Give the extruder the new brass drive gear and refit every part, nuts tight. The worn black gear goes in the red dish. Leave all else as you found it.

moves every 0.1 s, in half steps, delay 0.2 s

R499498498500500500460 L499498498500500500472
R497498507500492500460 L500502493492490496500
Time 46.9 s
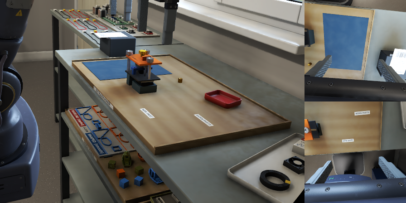C523 R502552451500600500545500411110e459484386 L476562561500600500455500589110e407491524

R496500518500478500460 L504508485479474491500
R495500534500466500460 L506514478466462487500
R494502546500460500460 L509518469459454488500
R493504559500456500460 L511520460451450491500
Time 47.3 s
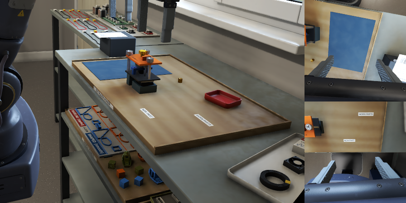C523 R502552454500600500555500416086e460484387 L476563559505599490444511582093e407492525

R492506570500452500468 L514520451445448493500
R491510580502448499500 L517522445440448499500
R490512581502446499500 L520522439436448504500
R491516580500446500500 L520522439434452508500
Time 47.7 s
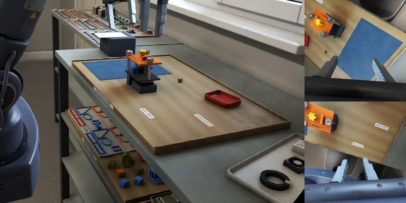C523 R501553468500600499580500439032e466486396 L479568550520589459421540547082e405494530

R491518580500446500500 L520522439429454512500
R491520580502446499500 L521522440430460516500
R491524580502444499500 L521522440430466519500
R492528575500448500500 L519520447432472519500
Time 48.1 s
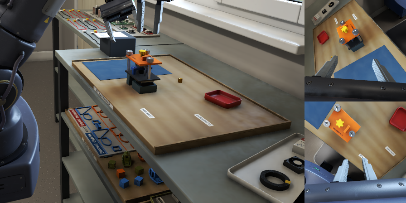C523 R499557488500600500598500481032e474493414 L485574536536558427409540488082e408501538

R491532573501448502500 L518520453434478521500
R493534562502452499500 L516518461441484521500
R494536549502454499500 L513516466447490519500
R497532530502460499500 L507512475465494513500
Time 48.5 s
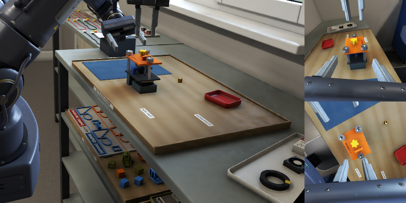C523 R498563502499600499599501515032e477499425 L488578527542529414410516461082e411509544

R499528516502464499500 L504512482485498506500
R499518506502476499500 L503508488
R497508500501488502500
hold
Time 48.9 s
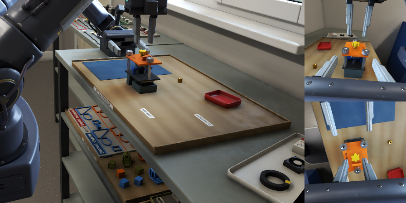C523 R497570509500600500590500543032e479505432 L490581522544513411410500455082e415517548

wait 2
R500498497
hold
R499496496 L499498496
hold
R499498496
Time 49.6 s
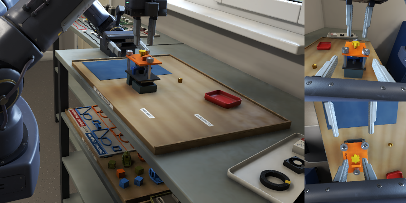C523 R497570509500600500589500545032e480506432 L490581522544514411410500456082e416517548

L498498497
hold
R499502498 L501500494
R500514497 L507514485
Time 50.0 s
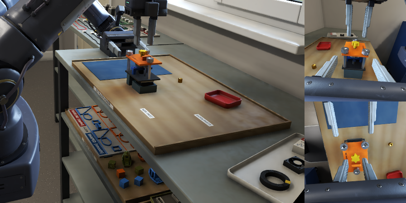C523 R497570508500600500589500545032e480506432 L490581522544514411410500456082e416517548

R500526497 L512526472
R500530497 L514526468
R500526497 L513518471
R500514497 L508508477
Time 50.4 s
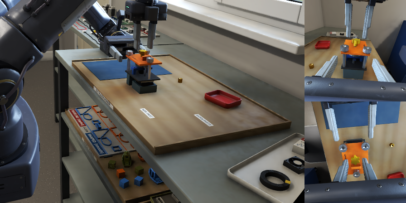C523 R497574508500600500589500545032e480506432 L492585518544514411410500456082e417518548

R498504497 L507502483
L503500488
R499498498 L501500492
hold
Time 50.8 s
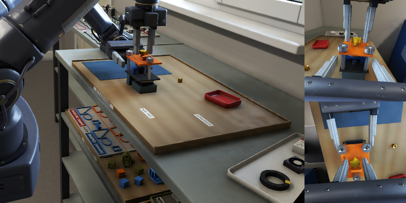C523 R497577508500600500589500545032e481507432 L494587514544514411410500456082e420520548

L500498497
R500498497500500500468 L500498497500498500460
L499498498500498500460
L499498498500500500460
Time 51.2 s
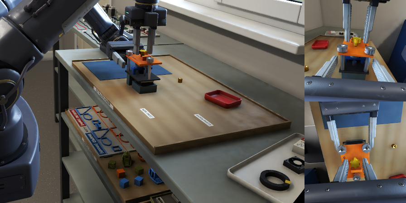C523 R497577508500600500589500545032e481507432 L494587514544514411411500455082e420520548

L499498498
L499498498500500500460
L498498497500500500490
L498498497502500499490
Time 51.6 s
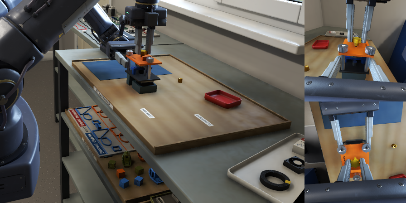C523 R497577508500600500589500545021e481507432 L494587514545514412411500455065e420520548

L498498497502500499490
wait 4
R499498498 L499502498
R499494498 L499506498
R499490498
R499486498
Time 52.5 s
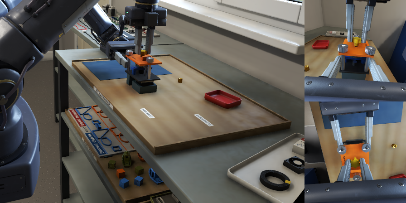C523 R497577508500600500589500545021e481507432 L494587514545514412411500455065e420520548

R499484498 L499508498
R499484498
R500484497 L499504498
R500486497 L499502498
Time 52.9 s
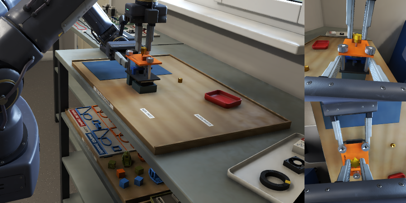C523 R497575508500600500589500545021e481507432 L494587514545513412411500455065e420520548

hold
R498496497
hold
hold
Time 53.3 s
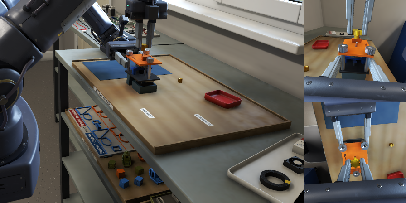C523 R497573508500600500589500545021e480506432 L494587514545513412411500455065e420520548

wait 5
R507496475
R518494450
R532496418
R539508397e518476413
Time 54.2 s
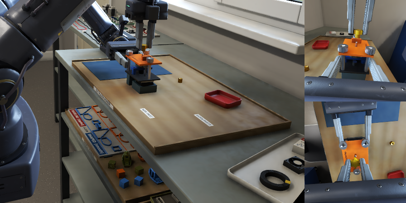C523 R498572505500600500589500545021e480505430 L494587514545513412411500455065e420520548

R544528387e519484410
R543552392e517492421
R536582410e519504444
R524598438e524516472
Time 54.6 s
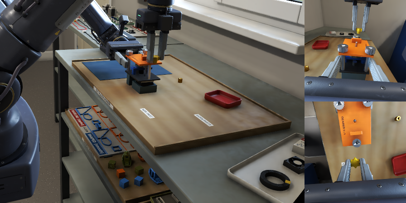C523 R507576484500600500589500545021e483500413 L494587514545513412411500455065e420520548

R513594463e525522494
R504574482e522522506
R501546494e514518509
R499524498e507512507
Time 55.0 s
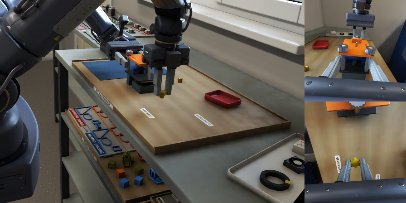C523 R512596472499600500589501545021e488502405 L494587514545513412411500455065e420520548

Re505506504
R499500498
hold
hold
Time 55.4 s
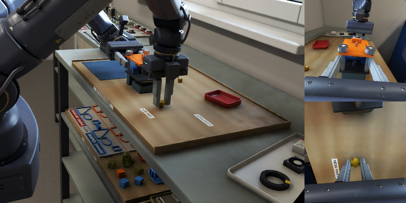C523 R512601472500600500589500545021e490505406 L494587514545513412411500455065e420520548

R499500498499500498511
hold
R499500498500500500500
hold
hold
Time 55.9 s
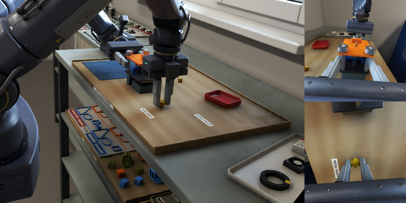C523 R512601472500600500589500545021e490505406 L494587514545513412411500455065e420520548

hold
hold
hold
R499490498
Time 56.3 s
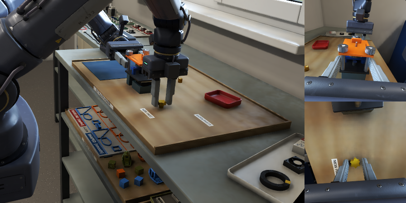C523 R512601472500600500589500545032e490505406 L494587514545513412411500455065e420520548

R499474498
R498464501500524500500
R498460501500568500500
R500458503500602500476
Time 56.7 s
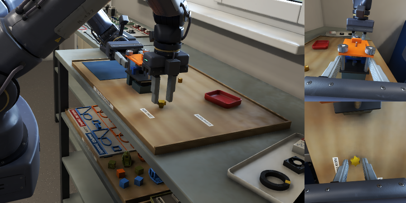C523 R512598472500600500590500543032e489504406 L494587514545513412411500455065e420520548

R496454505500612500500
R493454510500610500500
R493450517500612500500
R490452524500614500500
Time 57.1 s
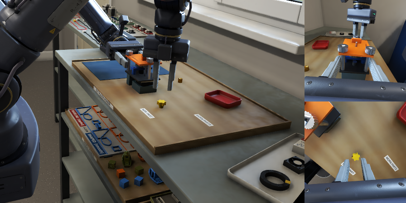C523 R511587474500600500593500463012e481497408 L494587514545513412411500455065e420520548

R488458531500612500500
R484464536500612500500
R482472540500612500500
R482478543500612500500
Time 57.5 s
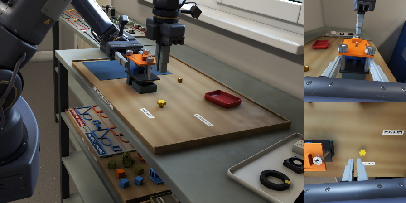C523 R509579479500600500544500410007e476494413 L494587514545513412411500455065e420520548

R483484545500614500500e480504544
R484488539500612500500
R486492535500612500500
R486496532500610500500
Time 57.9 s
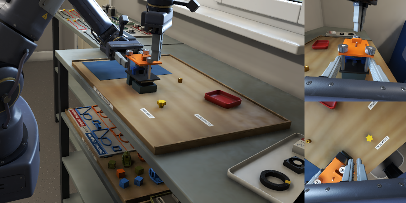C523 R506575489500600500463500407007e470493422 L494587514545513412411500455065e420520548

R488500528500614500500
R491500521502612499500
R492500516500612500500
R494498509500586500500
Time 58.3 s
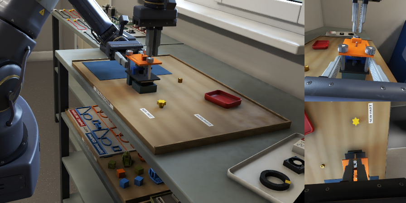C523 R503575496500600500406499465007e465494430 L494587514545513412411500455065e420520548

R497500502500542500500
R499498498502512499500
hold
R500498497
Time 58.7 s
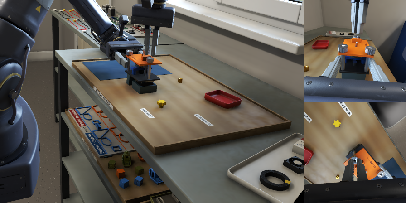C523 R502575498500600500401500514007e460495435 L494587514545513412411500455065e420520548

R500504497
R499514496
R499522496
R500524497
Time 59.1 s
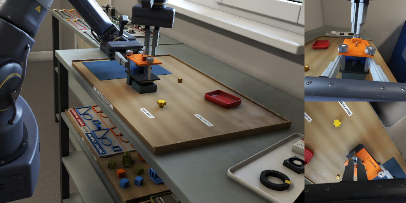C523 R502576498500600500401500514007e460495435 L494587514545513412411500455065e420520548

R499522498500474500500
R499522498498426501500
R499522498498392501500
R499522498500380500500
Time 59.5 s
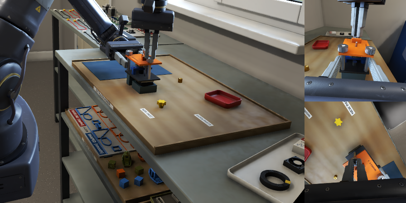C523 R502577497500600500400500499007e461495435 L494587514545513412411500455065e420520548

R499522498500378500500e537512483
R499522498500378500500
R499522498500376500500
R499522498500376500500
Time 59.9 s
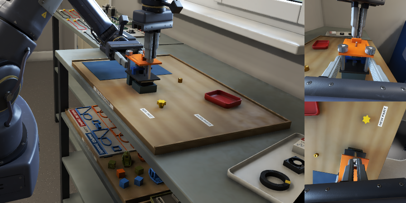C523 R503577497500600500436500424007e467496431 L494587514545513412411500455065e420520548

R499522498498376501500
R498522497498376501500
R498522497500378500500
R498522497500376500500
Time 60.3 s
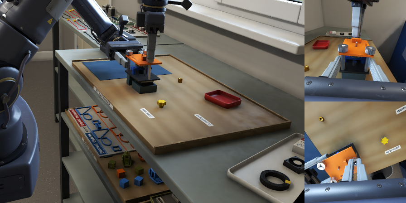C523 R503577498500600500520500402007e473498428 L494587514545513412411500455065e420520548

R498522497498376501500
R498522497498378501500
R498522497498378501500
R498522497500374500500e535526490
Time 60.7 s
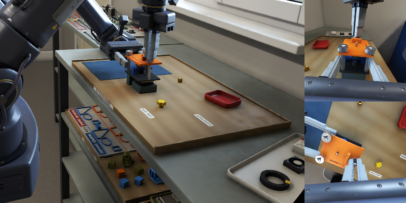C523 R503577498500600500589500454007e478500425 L494587514545513412411500455065e420520548

R498522497500374500500
R499522496500376500500
R499522496498376501500
R499522496498376501500
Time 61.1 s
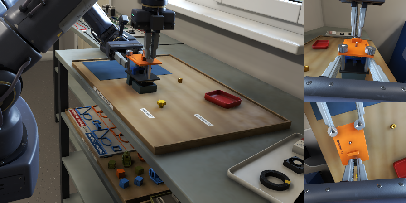C523 R502577498500600501591500542007e483504423 L494587514545513412411500455065e420520548

R499522496500376500500
R499522496500376500500
R500522497500376500500
R500522497500374500500e531534495
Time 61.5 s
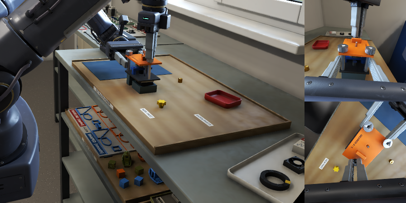C523 R502577498500600500514500599007e489508421 L494587514545513412411500455065e420520548

R500522497500376500500
R500522497500378500500
R500522497500402500500
R499522498498452501500
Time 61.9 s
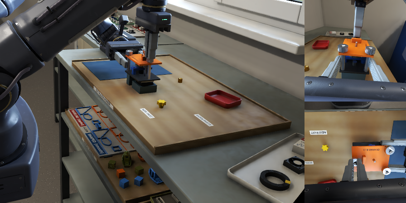C523 R502577498500600500430500572007e493513420 L494587514545513412411500455065e420520548

hold
R499522498500498500500
hold
hold
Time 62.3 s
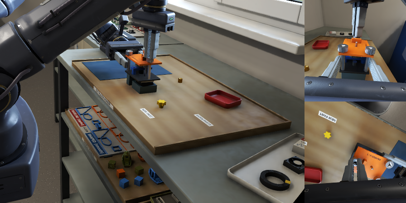C523 R502577498500600500417500556007e494514420 L494587514545513412411500455065e420520548

R499508498498550501500
R499496498498600501500
R499494498500622500500e484480502
R500494497502622499500
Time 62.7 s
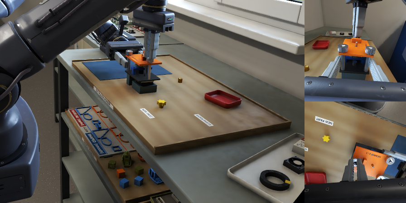C523 R502577498500600500432500574007e493513420 L494587514545513412411500455065e420520548

R500496497502622499500
R499498498500622500500
R498498497500622500500
R499498498500622500500
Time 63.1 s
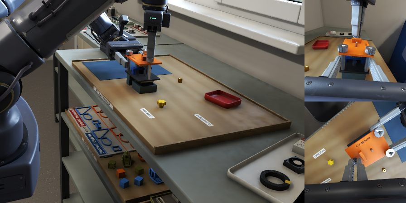C523 R503576498500600500515500599007e489509420 L494587514545513412411500455065e420520548

R499498498500622500500e484488509
R499500498500620500500
R498500497500622500500
R499500498500624500500
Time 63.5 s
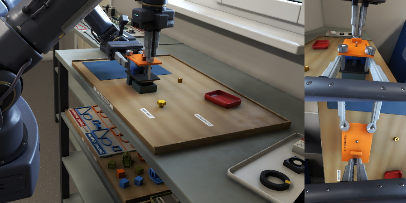C523 R502576498500600500587500550007e485505422 L494587514545513412411500455065e420520548

R500500497500622500500
R500498497500622500500
R499498498500620500500
R499498498500620500500
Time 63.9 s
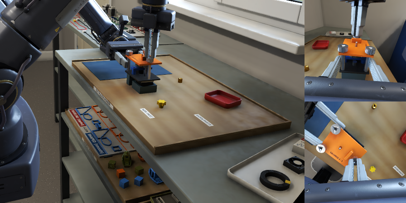C523 R502576497500600500588500452007e478500425 L494587514545513412411500455065e420520548

R499500498500620500500
R499500498500624500500
R499500498500620500500e481494511
R498500497500620500500
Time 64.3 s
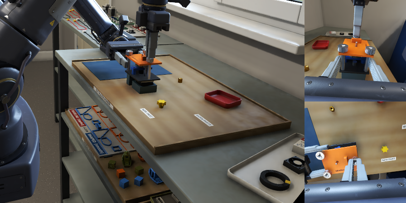C523 R502576498500600500529500404007e474498427 L494587514545513412411500455065e420520548

R498500497500620500500
R499498498500620500500
R500498497500622500500
R500500497500620500500
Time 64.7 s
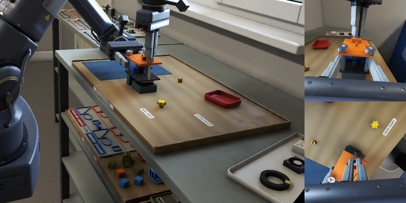C523 R502576498500600500443500418007e469496430 L494587514545513412411500455065e420520548

R499500498499622498500
R499500498499614498500
R499498498502570499500
hold
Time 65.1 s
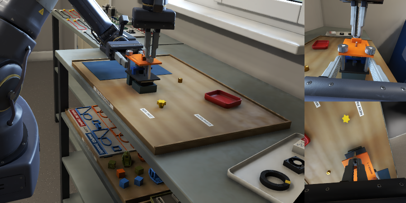C523 R502576498500600499400500493007e463495434 L494587514545513412411500455065e420520548

R499498496500504500500
hold
hold
R499512498
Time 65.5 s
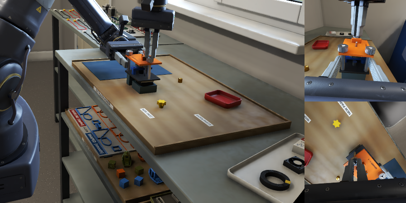C523 R502576497500600500401500515007e461495435 L494587514545513412411500455065e420520548

R499524498500490500500
R499522498500450500500
R499522498500406500500e533510488
R499522498500382500500
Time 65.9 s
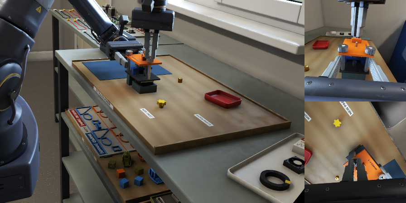C523 R502577498500600500400500500007e462495434 L494587514545513412411500455065e420520548

R499522498498378501500
R499522498498376501500
R498522497500378500500
R498522497500378500500
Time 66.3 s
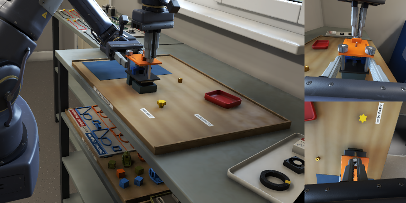C523 R503577498500600500428500431007e467496431 L494587514545513412411500455065e420520548

R498522497500376500500
R498522497498374501500
R498522497498376501500
R498522497500378500500
